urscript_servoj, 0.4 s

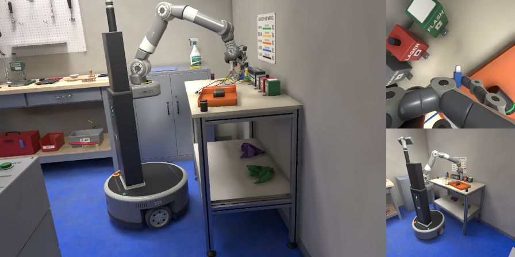R joints 31 27 -15 89 -3 57 96, 559 -431 983, 25 -16 -96, -92 -34 -18, 7, tips 0 0 166, 30 -53 61, 0 30 182, -30 -54 60. Torso joints 660. Base. Camera -406 -2128 1274, 33 89 -30, 93 -37 -8
servoj([0.5379, 0.4662, -0.2596, 1.5491, -0.0459, 0.9983, 1.6670])
rq_move(244)
set_thumb([0.000, 0.000, 0.166])
set_index([0.030, -0.053, 0.061])
set_middle([0.000, 0.030, 0.182])
set_ring([-0.030, -0.054, 0.060])
set_torso([0.660])
set_base([0.000, 0.000, 0.0000])

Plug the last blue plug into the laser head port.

servoj([0.2490, 0.7414, -0.4563, 1.3141, -0.5018, 1.1784, 2.0996])
rq_move(255)
set_thumb([0.000, 0.009, 0.159])
set_index([0.030, -0.052, 0.061])
set_middle([0.000, 0.007, 0.175])
set_ring([-0.030, -0.053, 0.060])
set_base([0.000, 0.000, 0.0001])
